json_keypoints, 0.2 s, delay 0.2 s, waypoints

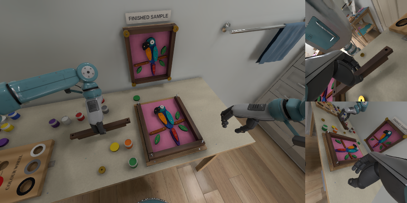R 400 -294 145, 0 0 -100, 65 76 0, 27, tips 15 26 125, 24 67 126, 6 68 125. L 428 213 94, 0 0 -100, 94 35 0, 16, tips 15 -32 124, 24 -62 125, 7 -63 125. Base. Head 0 49. Camera 164 0 556, 66 0 -75, 0 -100 0
{"right": {"points": [400.0, -294.1, 265.4, 385.1, -311.4, 145.3, 415.2, -275.8, 145.5], "thumb": [14.9, 25.8, 124.9], "index": [23.6, 67.3, 125.7], "middle": [6.5, 67.6, 124.9]}, "left": {"points": [428.3, 213.4, 213.8, 444.8, 219.7, 93.7, 411.1, 207.0, 93.8], "thumb": [14.9, -31.7, 124.0], "index": [24.3, -62.3, 125.3], "middle": [6.6, -63.0, 124.6]}, "base": [0.0, 0.0, 0.000], "head": [0.000, 0.849]}

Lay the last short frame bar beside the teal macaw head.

{"right": {"points": [400.0, -294.1, 265.3, 385.0, -311.4, 145.2, 415.2, -275.8, 145.4], "thumb": [15.0, 25.2, 124.9], "index": [23.6, 67.4, 125.7], "middle": [6.4, 67.6, 124.8]}, "left": {"points": [446.1, 190.7, 227.4, 454.5, 197.6, 107.4, 437.1, 184.5, 107.4], "thumb": [15.9, -39.1, 122.7], "index": [23.6, -58.0, 124.2], "middle": [6.4, -59.4, 123.1]}, "base": [0.2, -0.6, 0.000], "head": [-0.015, 0.851]}
